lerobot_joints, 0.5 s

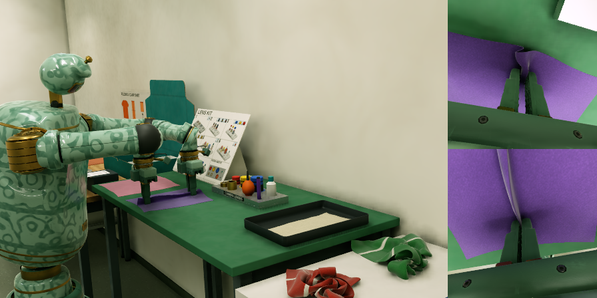R joints 104 -11 -99 96 -118 96 46, 343 128 863, 0 0 -100, 52 -85 0, 2. L joints 91 47 -83 108 118 -110 -52, 496 214 863, 1 0 -100, 53 -85 0, 10. Torso joints 236. Base. Camera 619 -1613 1336, 0 98 -17, 100 -1 -5
{"right_j1.pos": 104.5, "right_j2.pos": -11.2, "right_j3.pos": -99.2, "right_j4.pos": 96.0, "right_j5.pos": -118.0, "right_j6.pos": 95.8, "right_j7.pos": 46.5, "right_grip.pos": 2, "left_j1.pos": 91.0, "left_j2.pos": 46.9, "left_j3.pos": -83.2, "left_j4.pos": 107.9, "left_j5.pos": 117.5, "left_j6.pos": -110.4, "left_j7.pos": -51.5, "left_grip.pos": 9, "t1.pos": 236.2, "forward.pos": 0.0, "left.pos": 0.0, "turn_left.pos": 0.0}

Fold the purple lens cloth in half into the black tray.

{"right_j1.pos": 105.3, "right_j2.pos": -11.1, "right_j3.pos": -98.7, "right_j4.pos": 96.3, "right_j5.pos": -117.5, "right_j6.pos": 96.4, "right_j7.pos": 46.3, "right_grip.pos": 0, "left_j1.pos": 92.0, "left_j2.pos": 47.0, "left_j3.pos": -83.2, "left_j4.pos": 108.1, "left_j5.pos": 118.6, "left_j6.pos": -111.0, "left_j7.pos": -51.0, "left_grip.pos": 4, "t1.pos": 236.1, "forward.pos": 0.0, "left.pos": 0.0, "turn_left.pos": 0.0}
